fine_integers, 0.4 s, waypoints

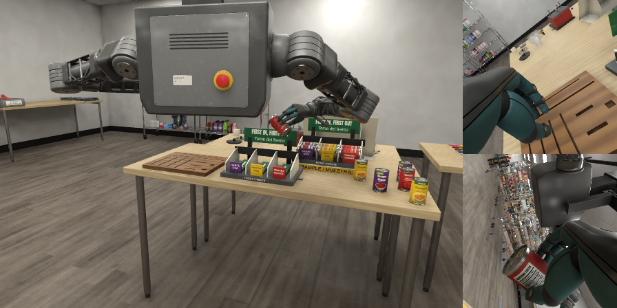R 470 -181 246, -17 82 -55, -85 16 50, 45, tips 14 17 124, 23 78 125, 5 77 125, -10 43 56. L 519 300 222, 10 -4 -99, -97 20 -10, 16, tips 15 -31 125, 24 -62 126, 6 -62 126, -10 -40 66. Base. Camera -834 -244 431, 95 21 -24, 21 -98 0
46995,-18146,24593,-13508,21129,12584,4537,1432,1688,12448,2313,7751,12520,549,7699,12493,-983,4326,5593,51891,29982,22199,-19495,23895,-1389,1595,1460,-3127,12477,2401,-6227,12582,591,-6216,12554,-983,-4026,6567,0,0,0

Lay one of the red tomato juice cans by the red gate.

47778,-18626,21120,-15680,22042,8680,3087,2033,6389,10548,2124,5272,11920,549,5399,11793,-981,4285,5592,51910,29997,22215,-19495,23894,-1390,1595,1472,-3113,12479,2400,-6232,12581,589,-6222,12552,-986,-4071,6580,1,-1,0
